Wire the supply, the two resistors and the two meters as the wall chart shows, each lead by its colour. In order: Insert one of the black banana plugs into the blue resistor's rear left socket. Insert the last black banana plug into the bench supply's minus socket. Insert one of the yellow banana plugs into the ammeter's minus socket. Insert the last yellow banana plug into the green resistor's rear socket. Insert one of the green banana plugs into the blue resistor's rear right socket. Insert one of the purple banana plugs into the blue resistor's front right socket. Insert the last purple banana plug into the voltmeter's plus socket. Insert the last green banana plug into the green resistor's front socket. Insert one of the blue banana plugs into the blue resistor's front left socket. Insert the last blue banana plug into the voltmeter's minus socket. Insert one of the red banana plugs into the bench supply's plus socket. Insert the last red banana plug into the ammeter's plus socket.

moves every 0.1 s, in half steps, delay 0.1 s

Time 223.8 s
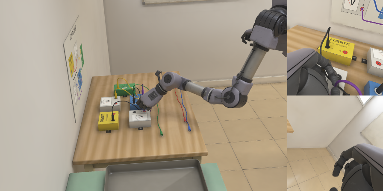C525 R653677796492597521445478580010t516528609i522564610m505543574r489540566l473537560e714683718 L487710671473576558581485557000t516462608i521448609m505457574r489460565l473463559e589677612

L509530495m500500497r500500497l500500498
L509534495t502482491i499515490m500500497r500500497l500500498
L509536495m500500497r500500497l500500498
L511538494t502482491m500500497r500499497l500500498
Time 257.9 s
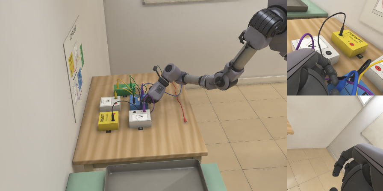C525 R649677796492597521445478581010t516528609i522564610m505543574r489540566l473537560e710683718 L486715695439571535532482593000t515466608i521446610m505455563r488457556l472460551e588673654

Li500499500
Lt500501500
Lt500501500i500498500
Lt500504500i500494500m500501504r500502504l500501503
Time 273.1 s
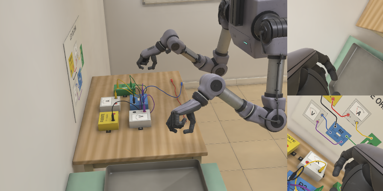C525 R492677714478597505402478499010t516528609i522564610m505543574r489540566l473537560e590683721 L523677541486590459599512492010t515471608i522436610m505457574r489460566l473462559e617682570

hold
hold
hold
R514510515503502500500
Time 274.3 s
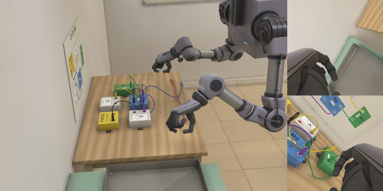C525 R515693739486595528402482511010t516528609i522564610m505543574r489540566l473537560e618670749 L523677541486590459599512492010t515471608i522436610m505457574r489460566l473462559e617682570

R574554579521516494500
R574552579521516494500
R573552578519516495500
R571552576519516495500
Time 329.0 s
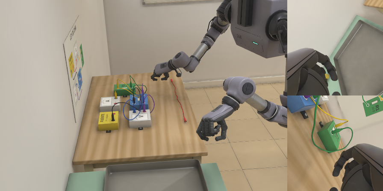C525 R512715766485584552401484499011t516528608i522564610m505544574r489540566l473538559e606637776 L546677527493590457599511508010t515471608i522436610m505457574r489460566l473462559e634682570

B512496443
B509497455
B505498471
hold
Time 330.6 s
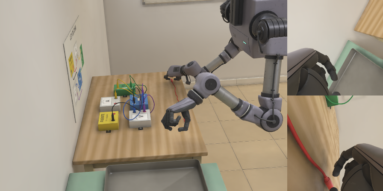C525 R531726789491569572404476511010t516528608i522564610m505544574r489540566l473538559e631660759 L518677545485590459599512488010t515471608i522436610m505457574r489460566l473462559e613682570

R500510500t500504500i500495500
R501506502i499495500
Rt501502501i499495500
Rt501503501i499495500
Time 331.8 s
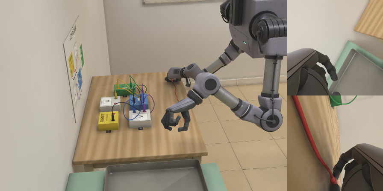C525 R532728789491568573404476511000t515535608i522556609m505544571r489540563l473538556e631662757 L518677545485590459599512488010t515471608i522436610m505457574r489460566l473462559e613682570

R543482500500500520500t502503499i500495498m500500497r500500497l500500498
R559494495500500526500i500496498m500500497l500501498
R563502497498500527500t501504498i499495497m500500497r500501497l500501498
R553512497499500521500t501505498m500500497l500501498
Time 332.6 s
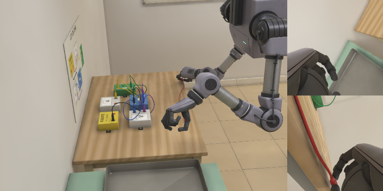C525 R548727788474565572412453511000t515534608i522555610m505544564r488541557l472539551e641653760 L518677545485590459599511488010t515471608i522436610m505457574r489460566l473462559e613682570

R500500500m500500501l500500501
Ri500496498
R500502500
R500504500
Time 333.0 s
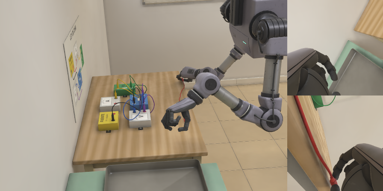C525 R548727788474565572412453511001t515534608i522555609m505545564r488542557l472540552e641653760 L518677545485590459599512488010t515471608i522436610m505457574r489460566l473462559e613682570

R500508500
hold
hold
hold
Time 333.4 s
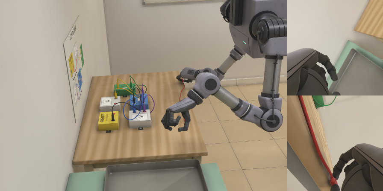C525 R548728788474565572412453511001t515534608i522555610m505545564r488542557l472540552e641654759 L518677545485590459599512488010t515471608i522436610m505457574r489460566l473462559e613682570

R500502500t500502500i500497499m500499502r500500501l500500501
R500504500r500499502l500499502
R501506502m500499503r500499502
R503508500r500500502
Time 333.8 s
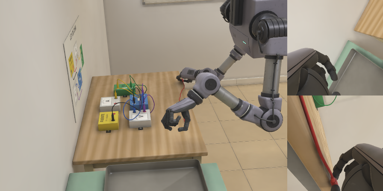C525 R548728788474565572412453511000t514534608i522555610m505544566r488541558l473539554e641654759 L518677545485590459599512488010t515471608i522436610m505457574r489460566l473462559e613682570

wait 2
R503506500500500500500
Rt501501500i500497499m500500501r500499501l500500501
hold
Rt501502499i500496498m500500502l500500501
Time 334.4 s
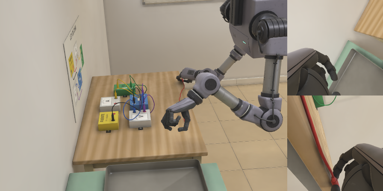C525 R548729788474565572413453511000t514534608i522556609m505544568r488541560l473539555e641654759 L518677545485590459599512488010t515471608i522436610m505457574r489460566l473462559e613682570

R502504499t502507497i500492496m500500501
R502500499t503513494i499487492m500500498r500501499l500500499
R502484499499500498500t503515492i499484490m500500497r500501498l500501498
R498462494494500499500m500500497r500501497
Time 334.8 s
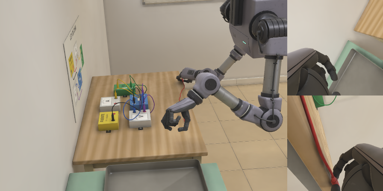C525 R548728788474565572412453511000t514535608i522555609m505544568r488541560l473539555e641654759 L518677545485590459599512488010t515471608i522436610m505457574r489460566l473462559e613682570

R480442475483498498500t503511495i499488493m500500497l500501498
R465432448472494494500t503506498i499493496m500500497r500501497l500501498
R450434422465494491500m500501498
R442440408464494492500m500501498l500500499
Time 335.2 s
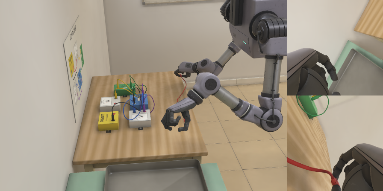C525 R543716780475576560410458516000t513535608i522555610m505544564r488542557l472540552e641645767 L518677545485590459599512488010t515471608i522436610m505457574r489460566l473462559e613682570

R437448402462494494500m500501499l500500499
R438450404461492492500
R440452402460492493500
R442454401461494492500
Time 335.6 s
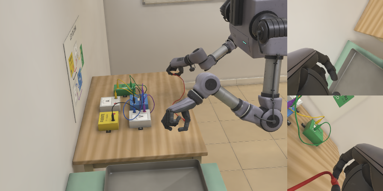C525 R530705758478591535407469521000t514535608i522555610m505545563r488543556l472540551e637647768 L518677545485590459599512488010t515471608i522436610m505457574r489460566l473462559e613682570

R442458398461494492500
R440458392460492493500t502508497i499492495
R443460397461492492500t502507497
R444460394460492491500t503508496i499491494
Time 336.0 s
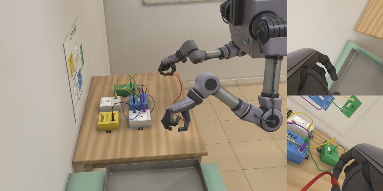C525 R518697735482598507405481525000t514535608i522555610m505545563r488543556l472540551e629665753 L518677545485590459599512488010t515471608i522436610m505457574r489460566l473462559e613682571

R445464393461492492500t503510495i499489493
R447468392461494492500t503512494i499488492
R448470393463494491500t503511495i499489493
R442470396461494492500t503509496i499491494
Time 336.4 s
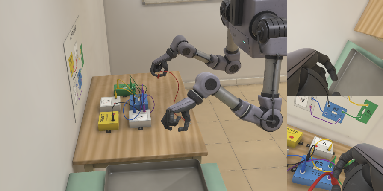C525 R507689711489597477403494523000t513535608i522555610m505545563r488543556l472540551e610682728 L518677545485590459599512488010t515471608i522436610m505457574r489460566l473462559e613682571

R431474404461494492500t504510496i499489494
R420480413461492492500t504512495i499488493
R404486425461492492500t504513493i499487491
R392496442461494492500t505515492i499485489
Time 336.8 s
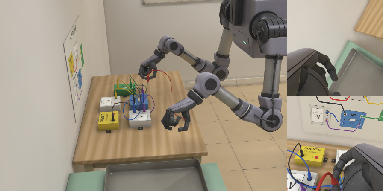C525 R492684690496587451402506518000t513535608i522555610m505545563r488543556l472540551e590684710 L518677545485590459599512488010t515471608i522436610m505457574r489460566l473462559e613682571

R380510456464496492500t505516492
R380522466471498495500
R384540471483500498500
R388556473
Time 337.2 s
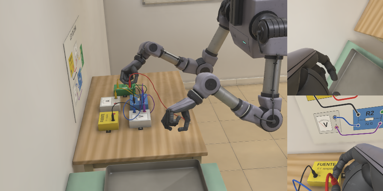C525 R467686679503573431402515511000t513535608i522555610m505545563r488543556l472540551e569678709 L518677545485590459599512488010t515471608i522436610m505457574r489460566l473462559e613682571

R403574476
R425586482
R457582490
R480568497
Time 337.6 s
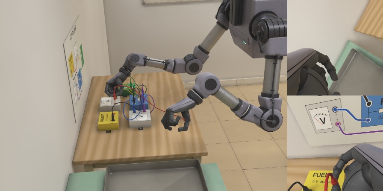C525 R449700673504572430402515510000t513535608i522555610m505545563r488543556l472540551e554670702 L518677545485590459599512488010t515471608i522436610m505457574r489460566l473462559e613682571

R495542504
hold
R500504503t505514493i499486490
Rt504509496i499490494
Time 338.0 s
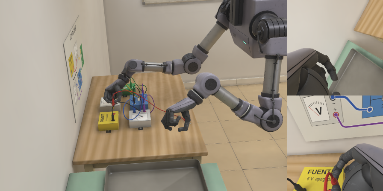C525 R447707673503572431402515511000t513535608i522555610m505545563r488543556l472540551e552668701 L518677545485590459599512488010t515471608i522436610m505457574r489460566l473462559e613682570

R500502500t504507497i500492495
R499504486499506496500
R500508470497508492500
R500514470494508492500
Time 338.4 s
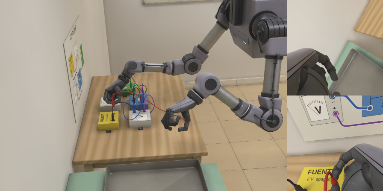C525 R447708671502572430402517514000t515535608i522555610m505545563r488543556l472540551e552668700 L518677545485590459599512488010t515471608i522436610m505457574r489460566l473462559e613682570

R499522483496506495500
R501516494500504497500
hold
hold
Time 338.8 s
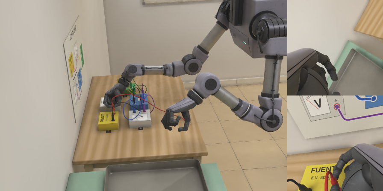C525 R447711667502570429404520517000t515535608i522555610m505545563r488543556l472540551e552668696 L518677545485590459599512488010t515471608i522436610m505457574r489460566l473462559e613682570

hold
R500502500
R500506500
R500506500
R500506500
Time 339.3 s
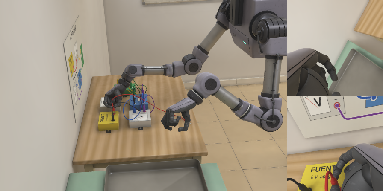C525 R447712667502570429404520517000t515535608i522555610m505545563r488543556l472540551e552668696 L518677545485590459599512488010t515471608i522436610m505457574r489460566l473462559e613682570

hold
hold
hold
R500500500
R500498500t502510496i499490494
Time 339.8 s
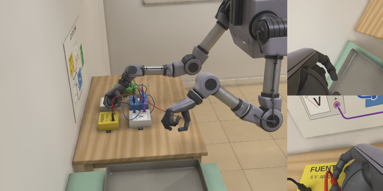C525 R447712667502570429404520517000t515534608i522555610m505545563r488543556l472540551e552668696 L518677545485590459599512488010t515471608i522436610m505457574r489460566l473462559e613682570

R499498498t502509496i499491494
R497500500t502507497i500493496
R497504500
hold
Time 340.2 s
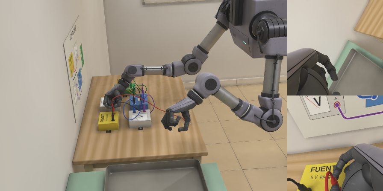C525 R447712667502570429404520517000t515534608i522555610m505545563r488543556l472540551e551667696 L518677545485590459599512488010t515471608i522436610m505457574r489460566l473462559e613682570

R500502500
hold
hold
R503502500499500506500
R504504499500500510500
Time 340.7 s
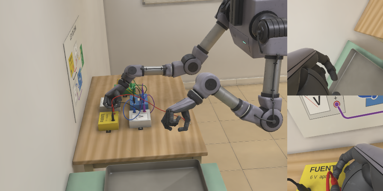C525 R447713667502570429403520517000t515534608i522555610m505545563r488543556l472540551e551667696 L518677545485590459599512488010t515471608i522436610m505457574r489460566l473462559e613682570

R506508501499500508500
R503508500499500506500
R503510500t502509496i499491494
R502512499t502511495i499490493
